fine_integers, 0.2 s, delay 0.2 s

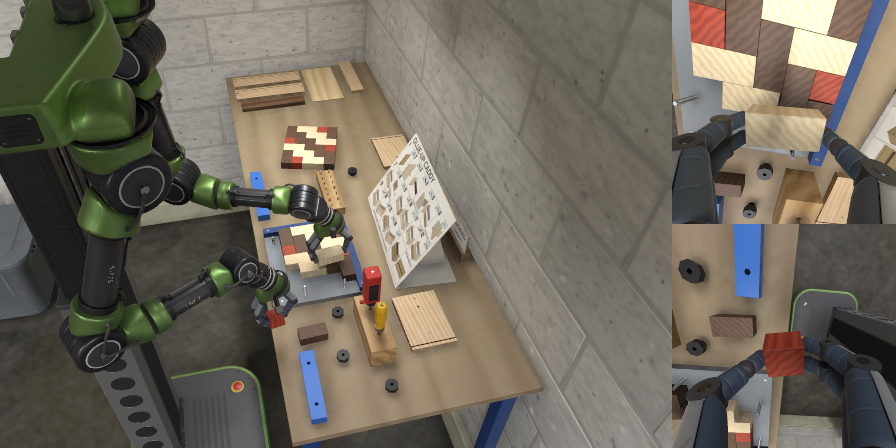R 309 -124 134, -1 0 -100, -98 -18 1, 35, tips 0 -26 145, 12 26 146, -12 26 146. L 502 92 105, 1 1 -100, 99 11 1, 75, tips 0 47 145, 12 -46 147, -12 -46 147. Base. Camera 258 -1047 1345, 16 70 -69, 97 -22 0
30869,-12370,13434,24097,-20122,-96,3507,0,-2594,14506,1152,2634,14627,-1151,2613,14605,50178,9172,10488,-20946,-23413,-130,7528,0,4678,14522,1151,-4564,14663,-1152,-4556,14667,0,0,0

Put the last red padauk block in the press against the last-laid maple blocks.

30829,-12423,13449,24101,-20125,-97,1967,0,-1793,14306,1152,1873,14434,-1151,1908,14411,46721,5746,9039,-22174,-22301,28,5986,0,3946,14509,1152,-3915,14656,-1151,-3908,14661,10,24,1
